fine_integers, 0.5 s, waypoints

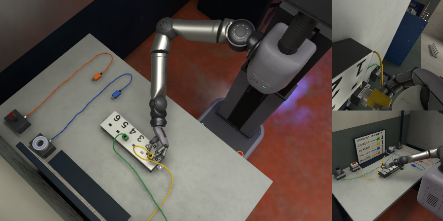R 573 -144 103, 91 4 -42, -4 100 2, 17, tips 12 24 104, 20 53 105, 6 53 105, -8 36 46. Base. Camera 812 52 1281, -33 -22 -92, -66 75 6
57269,-14371,10287,-274,20006,407,1678,1245,2379,10443,2022,5309,10538,552,5326,10519,-830,3596,4647,0,0,0

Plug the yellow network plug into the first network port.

57395,-14388,9717,-258,19991,429,219,1545,4279,9843,1870,4367,10247,523,4462,10208,-828,3600,4639,-3,-6,0
